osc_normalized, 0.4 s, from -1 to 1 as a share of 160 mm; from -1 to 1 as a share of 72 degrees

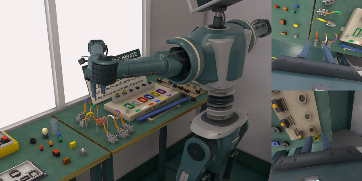R 302 -390 48, 0 0 -100, 0 -100 0, 31. L 370 361 214, 0 1 -100, 1 -100 -1, 42. Base. Camera -692 1211 849, 64 -65 -42, -71 -70 0

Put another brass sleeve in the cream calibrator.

[0.000, 0.000, 0.000, 0.000, 0.000, 0.000, 0.86, 0.000, 0.000, 0.000, 0.000, 0.000, 0.000, 0.24, 0.000, 0.000, 0.000]
